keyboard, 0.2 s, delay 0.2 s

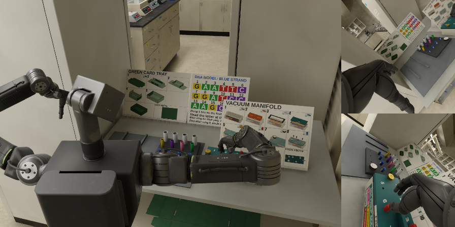R 208 856 1095, -7 99 13, -51 -15 85, 25, tips 13 21 104, 20 58 105, 5 58 105, -8 34 55, -18 32 50. L -447 606 1094, 0 100 0, -46 0 -89, 81, tips 13 10 103, 18 -89 104, 3 -90 105, -11 -90 102, -24 -88 86. Base. Camera 1780, -2 50 86, 100 4 0

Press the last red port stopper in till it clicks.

R> a1 thumb -1 -2 1
